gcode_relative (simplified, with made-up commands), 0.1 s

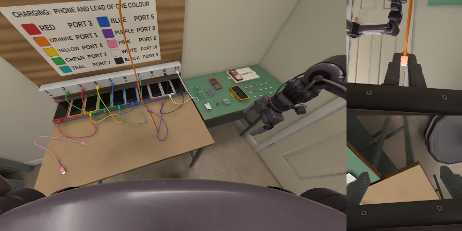R 410 -360 176, 3 25 -97, -99 12 0, 110. L 425 75 623, 6 -89 -45, 100 7 0, 11. Base. Head 0 55. Camera 127 -3 638, 57 0 -82, 0 -100 0

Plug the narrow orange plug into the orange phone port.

T1 G91 G1 X-0.1 Y0.5 Z0.3
T2 G91 G1 X-3.3 Y15.9 Z-10.7 A0.0 B0.0 C0.0 S0.0
